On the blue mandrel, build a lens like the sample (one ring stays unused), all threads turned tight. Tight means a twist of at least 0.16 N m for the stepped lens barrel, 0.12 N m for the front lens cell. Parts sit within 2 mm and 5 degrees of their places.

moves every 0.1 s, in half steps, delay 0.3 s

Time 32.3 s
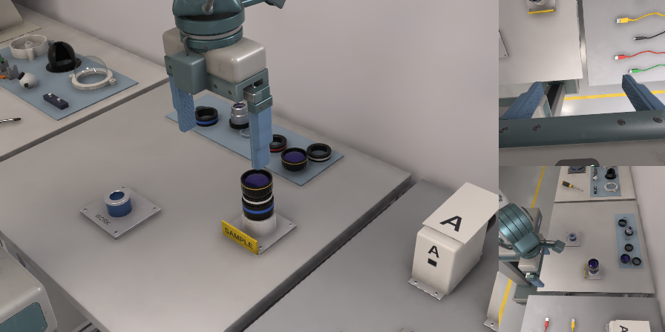C535 R490593398500600500572500431110e406510394

hold
R500504500
R500514500e500514500
R500530500e500530500
R500544500e500544500
R500554500e503546500
R500554500e503546500
R500548500e500544500
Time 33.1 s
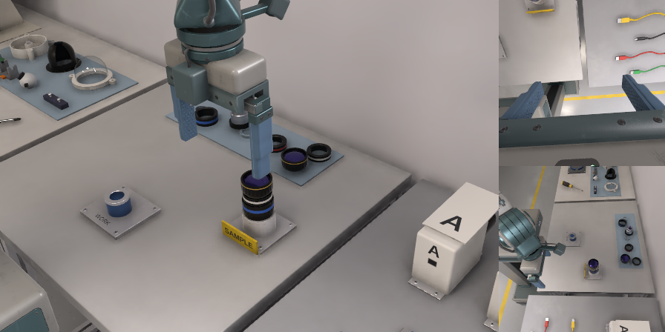C535 R490598398500600500572500431110e406512394

R500542500e500544500
R500542500e500544500
R500542500e500544500
R500544500e500544500
R500544500e500544500
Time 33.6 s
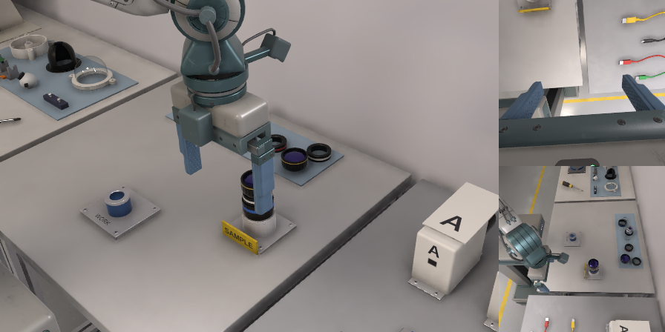C535 R490610398500600500572500431110e406524394

R500542500e500544500
R500544500e500544500
R500538500e497544500
R500528500e496540501
R500512500e496524501
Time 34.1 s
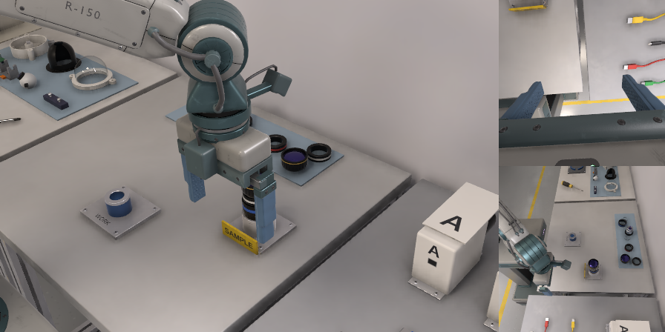C535 R490621398500600500572500431110e406535394

hold
hold
hold
hold
hold
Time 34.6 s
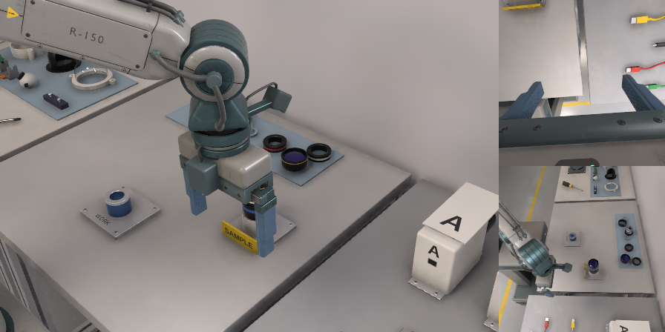C535 R490626398500600500572500431110e406543394

R499502530500484500493
R499502564500470500500
R498504599500460500493
R500508613500460500500
R499512622500460500493
R500514623500462500500
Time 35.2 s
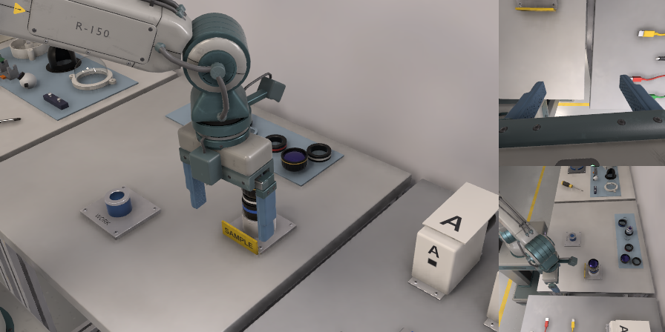C535 R490626406500600500580500441096e406542395

R499516622500462500493
R499520619500460500500
R498522620502460499493
R499522622502460499500
R499524619500462500493
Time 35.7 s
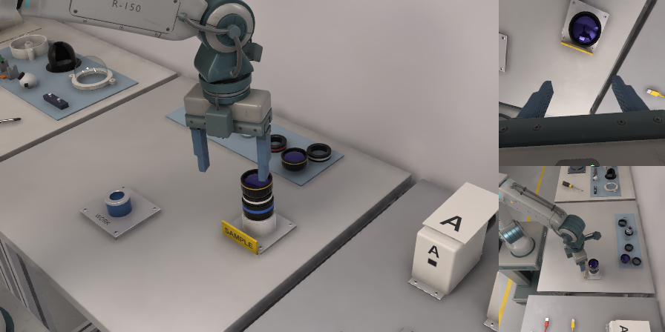C535 R489629436500600499596500471082e413544400

R499526619500462500500
R499528619501462502493e562536542
R499528619503460500500
R501530618502460499495
R499530619502460499500
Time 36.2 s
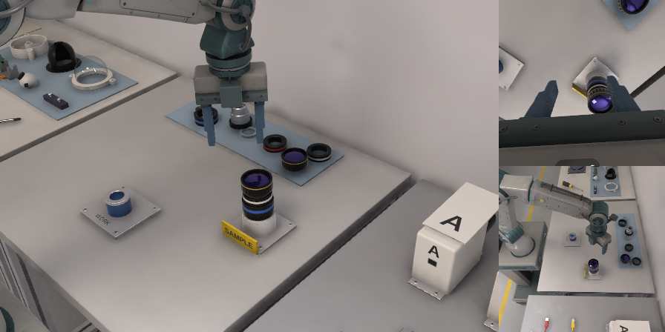C535 R489635463500600499600500502068e425550409

R496532619500462500500
R498534618500462500500
R498534618502462499500
R499532619502460499500
R501532618502460499500
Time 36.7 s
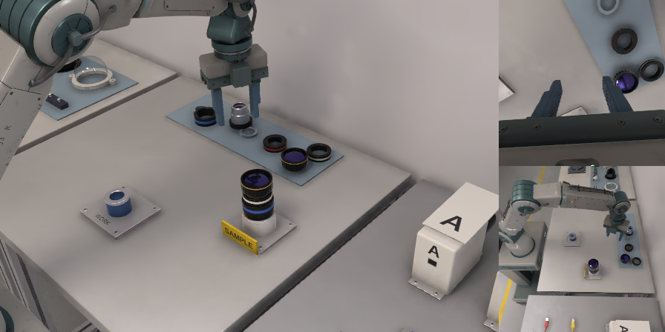C535 R488643496500600499592501539056e440562424

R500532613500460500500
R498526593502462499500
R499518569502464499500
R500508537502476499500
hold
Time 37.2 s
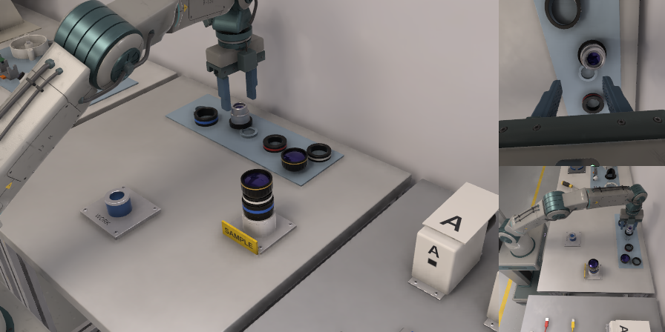C535 R488651525500600499573501568056e446582446

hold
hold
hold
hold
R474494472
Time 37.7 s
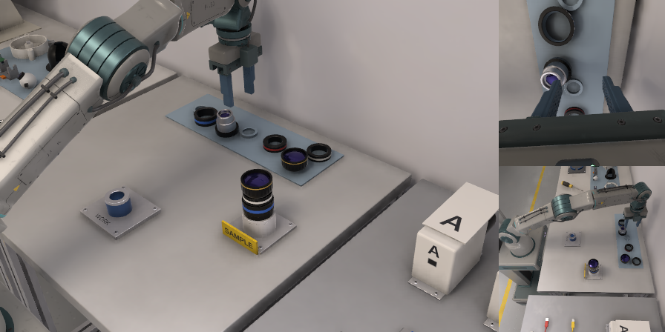C535 R488652532500600500563500578056e446591455

R450490448
R454488450
hold
hold
R500502500
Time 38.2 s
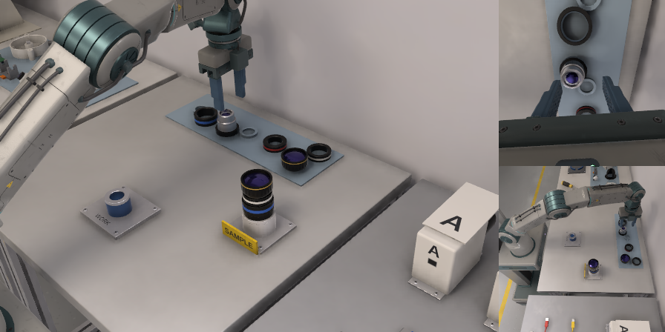C535 R482651525501600500563499577056e445583448

hold
hold
R500518500
R500536500
R500552500
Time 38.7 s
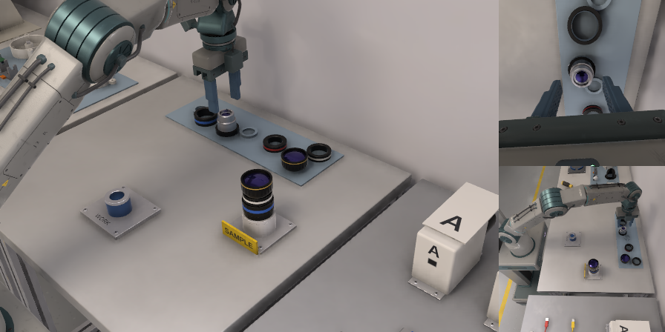C535 R481651524500600500563500577056e444579445

R500552500500500500493
R500542500
R500528500e510512499
R500514500500500500497
hold
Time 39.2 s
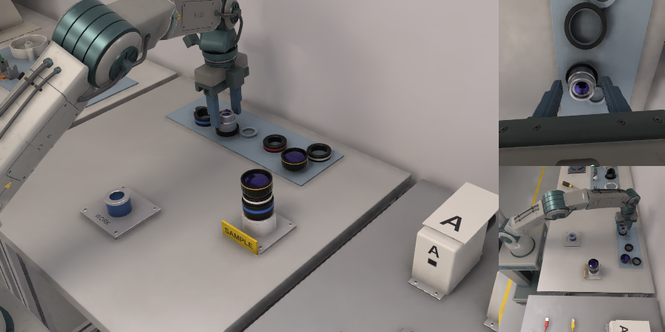C535 R481661524500600500563500577049e446581446

hold
R500500500500500500493
hold
R500500500500500500493
hold
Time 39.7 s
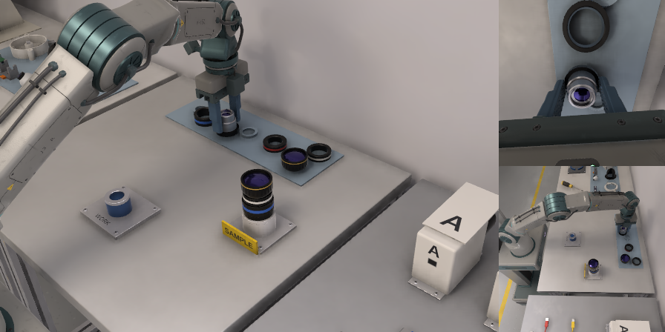C535 R481664524500600500563500577039e447583446

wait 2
R497472497500484500500
R491444487500468500500
R473426462502458499500
R453434435500458500500
R437448417500458500500
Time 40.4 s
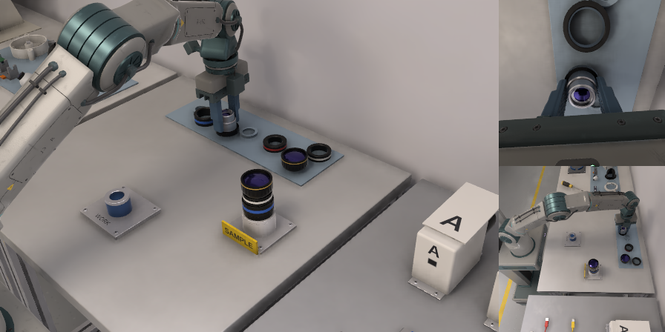C535 R480663524500600500561500579039e447583446

R431462409498458501500
R428476406500456503500
R428484406500456503500
R428490404498458501500e450442419
R427494405498458501500
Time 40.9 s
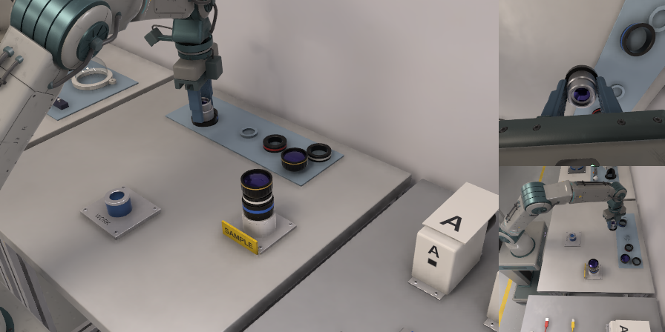C535 R471649511501600501532499595039e440565429

R427498405498458501500
R427502405501458502500
R427506405501458502500
R431510409500458500500
R444514425498458501500
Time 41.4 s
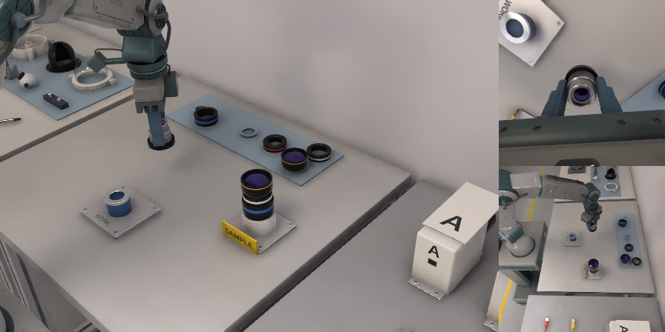C535 R451646485501600500491500600039e426550409

R459516446498460501500
R478510471498474501500
hold
hold
hold
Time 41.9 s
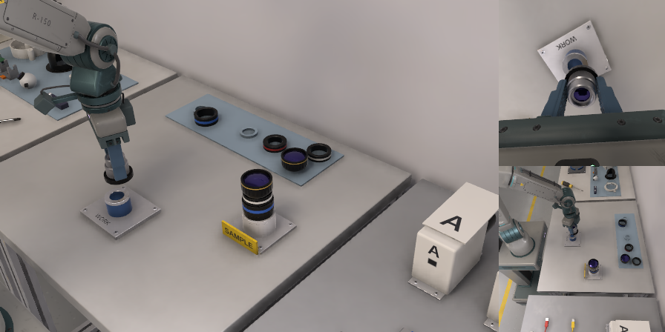C535 R436649465500600500456500590039e400541401

hold
R500508494
R501518492
R501524492
R500522497
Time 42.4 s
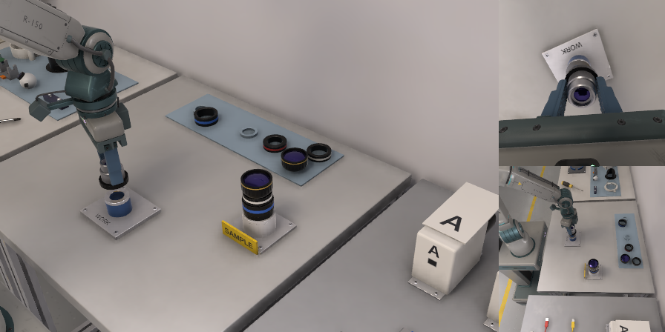C535 R435650463500600500452500588039e398541402

R500518500
R500514500
R500512500
R500510500502506499500
R502506499500544500500
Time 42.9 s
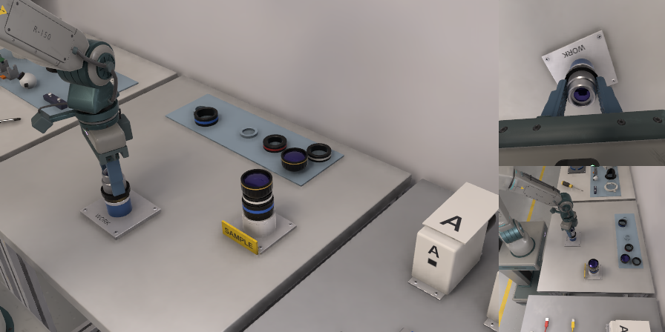C535 R435655462500600500452500588039e404542400

R502506499500584500500
R502506499500610500500
R502506499500616500500
R502506499500616500500
R502506499500616500500
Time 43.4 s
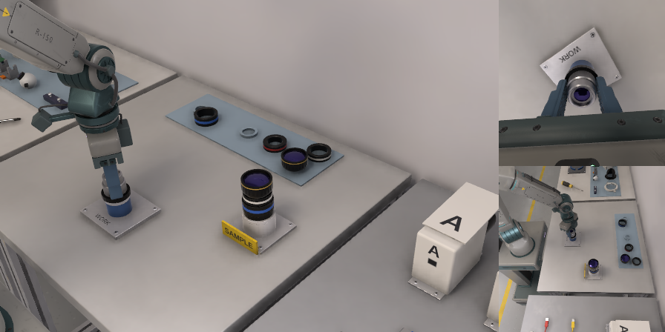C535 R435656462500600500478500598039e403542402

R502506499500616500500
R502506499500616500500
R500506497500616500500
R500506497500616500500
R500506497500614500500
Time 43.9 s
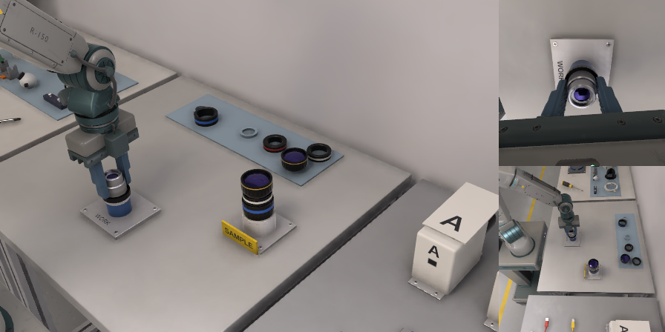C535 R435656462500600500570500572039e400541404

R500506497500614500500
R500506497500616500500
R499506498500616500500
R499506498500616500500
R499506498500616500500
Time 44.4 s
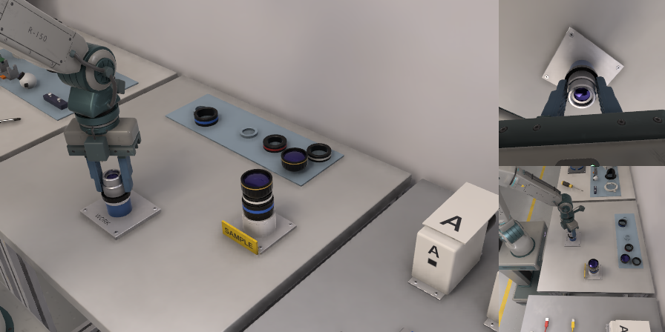C535 R435656462500600500598500482039e399541405

R499506498500616500500
R499506498500616500500
R499506498500616500500
R499506498500616500500
R499504498500616500500
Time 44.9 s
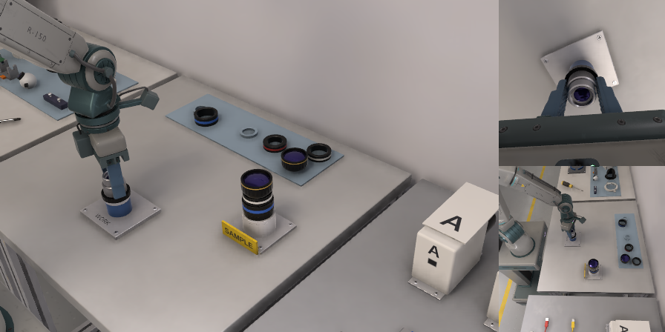C535 R435656462500600500547500412039e398541406

R499504498500616500500
R499504498500616500500
R500504500500616500500
R500504500500616500500
R500504500500616500500
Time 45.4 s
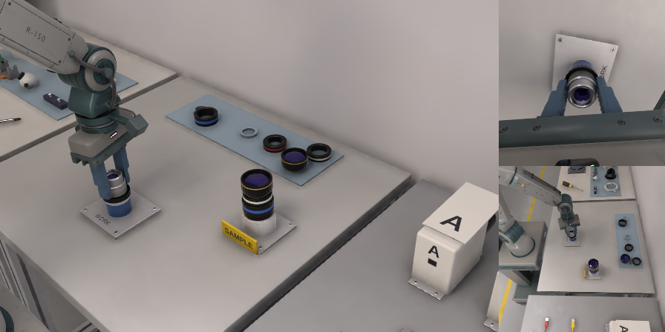C535 R435656462500600500443500418039e397541406

R500504500500614500500
R500504500500608500500
R500504500500572500500
hold
R500504500500506500500
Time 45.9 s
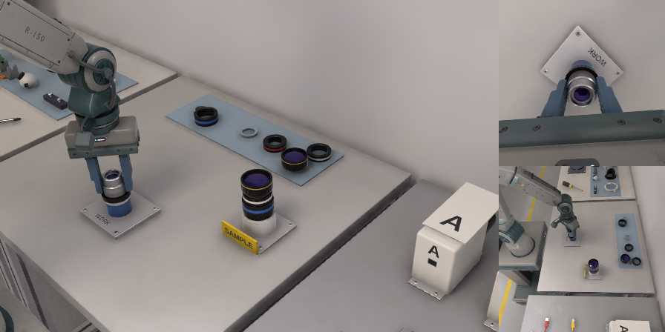C535 R435656462500600500400500502039e396541407

hold
hold
R500504500500492500510
R500504500500478500509
R500502500500444500500
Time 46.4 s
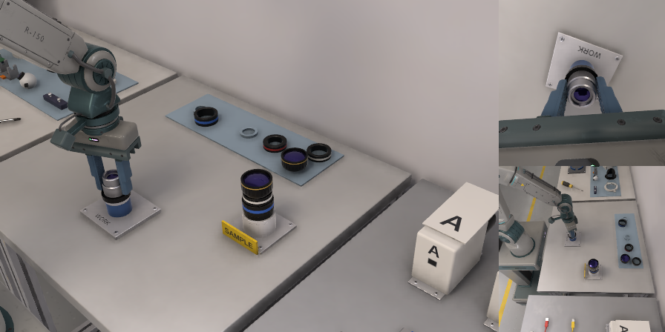C535 R435656462500600500406500534039e396541407

R500498500500408500500
R500498500500388500500
R501500502500384500500
R500500500500384500500
R500498500501382502500
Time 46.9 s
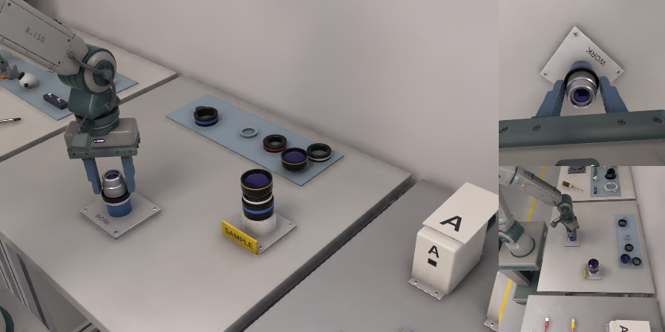C535 R435656462500600500401500488048e396541407

R500498500500382500500
R500500500500382500500
R500500500500384500500
R502500499500384500500
R500498500500384500500
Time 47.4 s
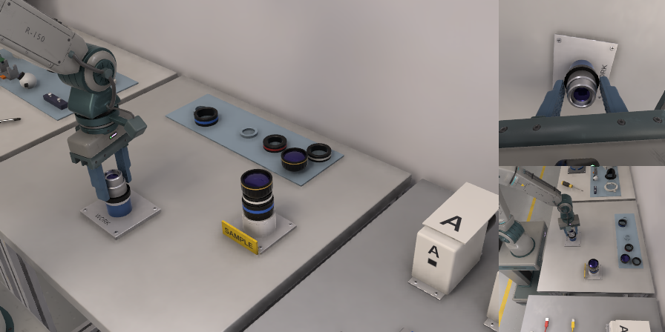C535 R435656462500600500458500409048e396541407

R500498500500382500500
R500498500500382500500
R502500499500382500500
R500500500500384500500
R500500500500384500500
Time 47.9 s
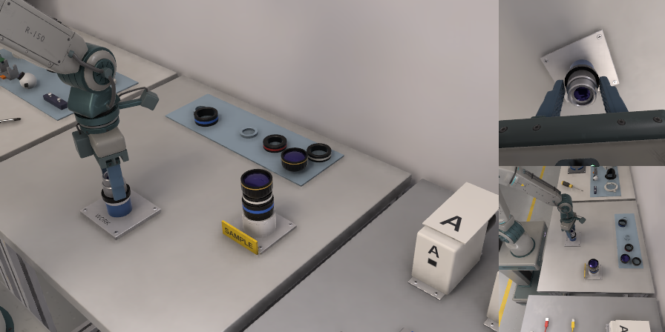C535 R435656462500600500555500417048e397541407

R500500500500384500500
R500500500500382500500
R500498500500382500500
R500498500500382500500
R500498500502384499500
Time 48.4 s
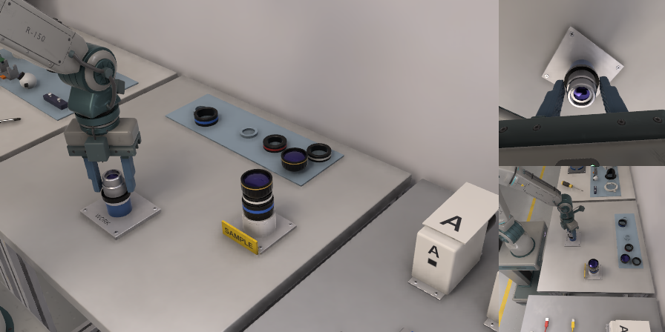C535 R435656462500600500600500503048e397541406

R500500500502384499500
R500500500500382500500e506500495
R500500500500390500493
R502500499500430500500
R499500498500482500500
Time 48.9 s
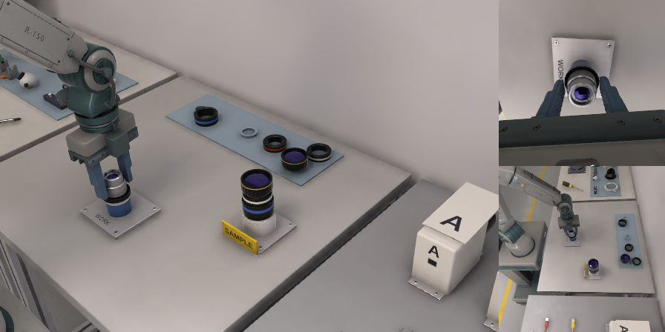C535 R435656462500600501559499581048e397541406

R498500501500544500493
R500500500500590500500
R500500500500616500500
R500500500500622500500
R500500500500622500493
